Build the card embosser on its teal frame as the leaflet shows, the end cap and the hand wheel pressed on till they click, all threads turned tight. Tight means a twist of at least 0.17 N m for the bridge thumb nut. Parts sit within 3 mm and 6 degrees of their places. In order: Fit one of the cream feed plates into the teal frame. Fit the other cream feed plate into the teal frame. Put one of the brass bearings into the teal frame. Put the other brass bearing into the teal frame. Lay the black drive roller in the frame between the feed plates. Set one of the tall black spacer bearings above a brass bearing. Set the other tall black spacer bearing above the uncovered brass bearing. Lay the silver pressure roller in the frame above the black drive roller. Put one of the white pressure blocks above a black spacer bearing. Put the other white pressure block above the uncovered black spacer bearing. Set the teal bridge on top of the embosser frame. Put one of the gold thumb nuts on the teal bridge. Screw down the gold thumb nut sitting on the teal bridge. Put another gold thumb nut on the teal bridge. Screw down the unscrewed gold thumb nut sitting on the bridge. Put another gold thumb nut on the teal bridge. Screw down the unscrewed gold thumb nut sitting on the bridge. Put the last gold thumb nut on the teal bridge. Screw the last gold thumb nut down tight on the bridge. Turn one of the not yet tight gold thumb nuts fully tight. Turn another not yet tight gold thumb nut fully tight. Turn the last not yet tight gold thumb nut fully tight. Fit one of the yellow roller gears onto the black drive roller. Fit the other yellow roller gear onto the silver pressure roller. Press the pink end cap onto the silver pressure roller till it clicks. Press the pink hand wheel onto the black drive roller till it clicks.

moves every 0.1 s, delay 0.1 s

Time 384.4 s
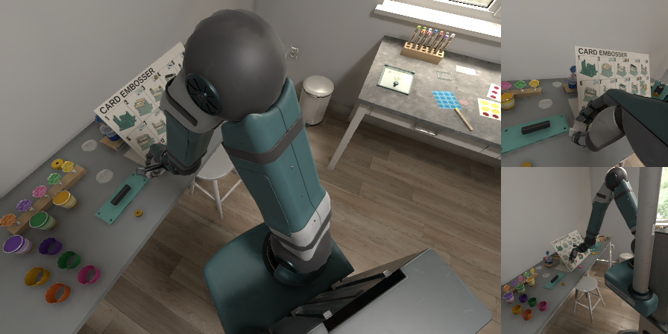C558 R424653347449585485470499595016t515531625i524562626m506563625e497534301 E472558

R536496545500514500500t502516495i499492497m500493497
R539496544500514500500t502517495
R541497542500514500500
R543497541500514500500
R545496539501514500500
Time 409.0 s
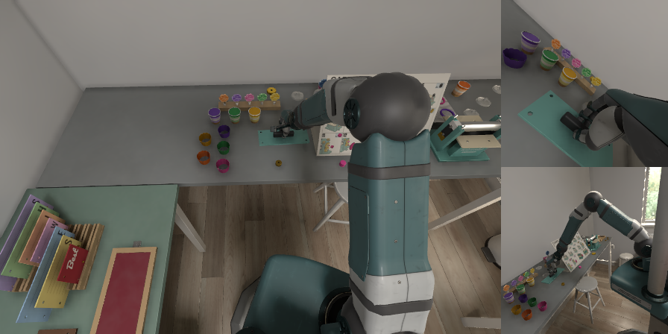C558 R560672389496600501513500599007t516535624i524558626m507558625e557555299 E532558

E618500
E588500
E555500
hold
hold
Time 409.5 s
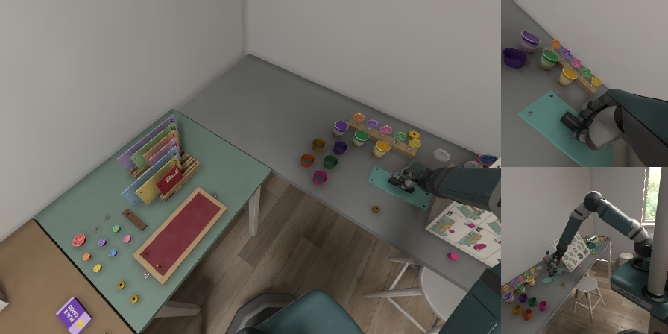C558 R629672339497600502560500580007t516535624i524558626m507558625e582555262 E562558

hold
hold
hold
hold
R500486500
R499472501500499500500
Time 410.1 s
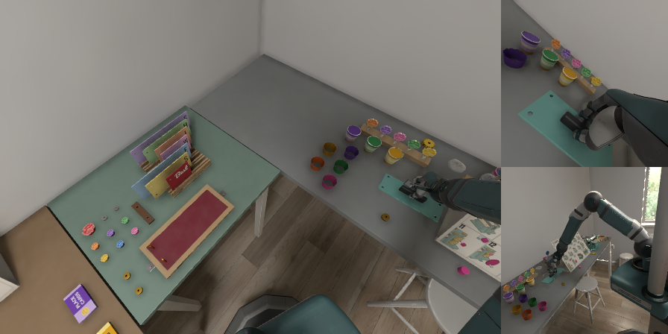C558 R633670333497600502563500577007t516535624i524558626m507558625e582554258 E564558

R495464502
R490465504500498500500
R484468508500497500500
R478472510500496500500
R473478512500495500500
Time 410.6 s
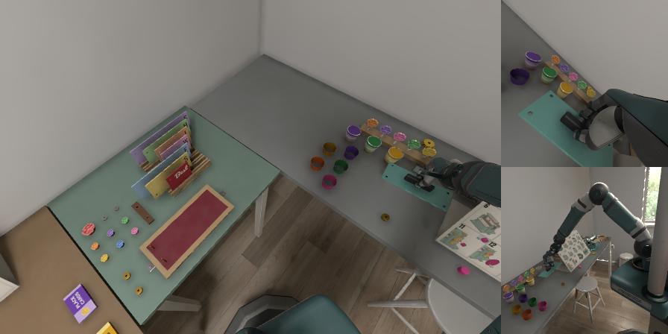C558 R628654336497600502561500580007t516535624i524558626m507558625e577547253 E564558

R469484513500494500500
R467490514500493500500
R465493514500493500500
R464494513500494500500
R464494511501494500500
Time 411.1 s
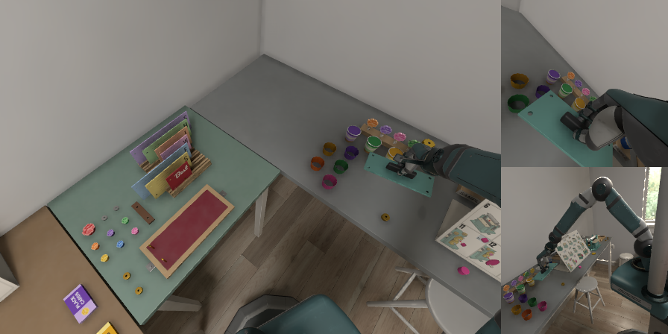C558 R612648343497600502551499586007t516535624i524558626m507558625e569544252 E564558

R464495510501493500500
R463494510500493500500t503529487i497483493m498485493
R463495509500493501500
R462495508500493501500
R462495507501493500500
